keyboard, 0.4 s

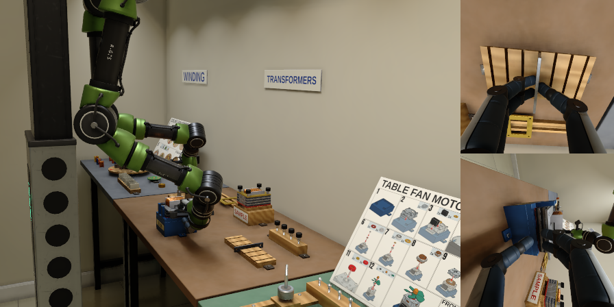R -138 443 1374, -42 31 85, -13 -95 28, 12, tips 0 -15 145, 12 14 147, -12 14 147. L -157 450 1733, 0 100 0, -44 0 90, 0, tips 0 8 145, 12 -9 146, -12 -9 146. Base. Camera 1340, 0 17 98, 100 -2 0

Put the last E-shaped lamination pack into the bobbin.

R> a5 w11 L> d1 r52 thumb 0 -12 -10 index 0 11 -8 middle 0 12 -8
